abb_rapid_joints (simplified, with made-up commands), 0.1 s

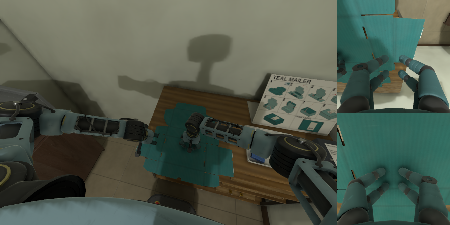R joints 62 15 -98 78 65 -71 -21, 432 -27 876, 0 -1 -100, 0 100 -1, 26, tips 18 -24 130, 19 18 129, -19 18 129, -19 -18 129. L joints 63 59 -102 126 35 -66 -8, 389 185 941, 35 -1 -94, 1 100 -1, 20, tips 19 18 131, 19 -18 131, -19 -18 131, -19 18 131. Torso joints 853. Base. Camera 123 17 1546, 59 14 -79, 23 -97 0
T_ROB_R: MoveAbsJ [61.6,14.8,-97.7,77.6,64.8,-71.2,-20.7], v10, fine, tool0;
T_ROB_R: g_MoveTo 25.9;
T_ROB_R: Set_thumb [18.4,-24.4,129.8];
T_ROB_R: Set_index [18.6,17.7,129.0];
T_ROB_R: Set_middle [-18.6,17.9,129.0];
T_ROB_R: Set_ring [-18.6,-18.2,129.4];
T_ROB_L: MoveAbsJ [62.8,58.6,-102.1,126.1,35.1,-66.5,-8.2], v10, fine, tool0;
T_ROB_L: g_MoveTo 20.0;
T_ROB_L: Set_thumb [18.6,18.1,130.8];
T_ROB_L: Set_index [18.6,-18.1,131.4];
T_ROB_L: Set_middle [-18.6,-17.6,130.6];
T_ROB_L: Set_ring [-18.6,17.7,130.6];
Set_torso [852.7];
Set_base [0.0,0.0,0.0];

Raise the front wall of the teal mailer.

T_ROB_R: MoveAbsJ [60.6,15.1,-98.1,77.1,64.0,-69.3,-20.7], v40, fine, tool0;
T_ROB_R: g_MoveTo 39.8;
T_ROB_R: Set_thumb [18.4,-27.7,132.4];
T_ROB_R: Set_index [18.6,29.0,132.0];
T_ROB_R: Set_middle [-18.6,29.7,131.9];
T_ROB_R: Set_ring [-18.6,-28.5,131.8];
T_ROB_L: MoveAbsJ [62.9,58.5,-102.0,125.9,35.5,-66.5,-8.4], v20, fine, tool0;
T_ROB_L: g_MoveTo 19.9;
T_ROB_L: Set_thumb [18.6,18.2,130.9];
T_ROB_L: Set_index [18.6,-18.4,131.3];
T_ROB_L: Set_middle [-18.6,-17.7,130.7];
T_ROB_L: Set_ring [-18.6,17.8,130.6];
Set_torso [851.7];
Set_base [0.0,0.1,0.0];
